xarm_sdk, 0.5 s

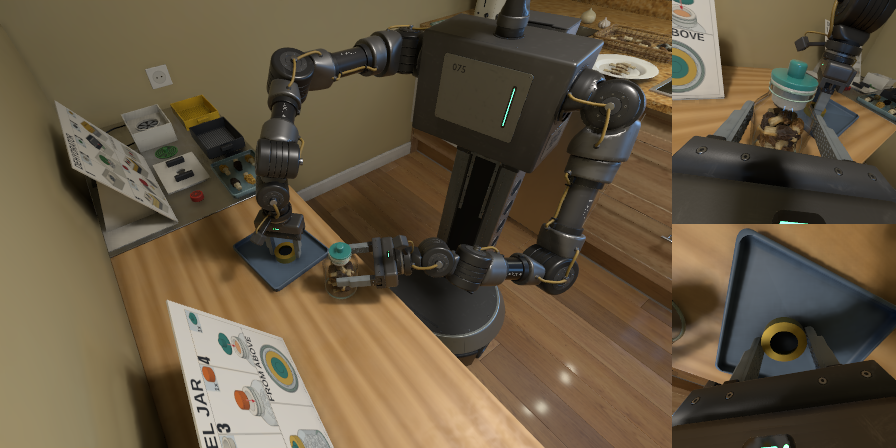R 626 -198 883, -1 -1 -100, 53 -85 0, 57. L 596 -25 937, 68 -72 -12, -73 -69 0, 80. Base. Camera 964 339 1585, -50 -51 -70, -69 72 -4
right.set_servo_cartesian([626.4, -198.4, 882.7, 179.9, 0.5, 32.2])
right.set_gripper_position(441)
left.set_servo_cartesian([595.6, -24.9, 937.3, -179.4, -83.1, -47.4])
left.set_gripper_position(618)
base.move(0.0, 0.0, 0.0)

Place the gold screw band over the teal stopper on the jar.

right.set_servo_cartesian([627.0, -189.9, 933.9, 179.8, 0.5, 37.2])
right.set_gripper_position(370)
left.set_servo_cartesian([595.5, -28.5, 918.2, -179.6, -80.2, -47.8])
left.set_gripper_position(541)
base.move(0.1, 0.0, 0.0)
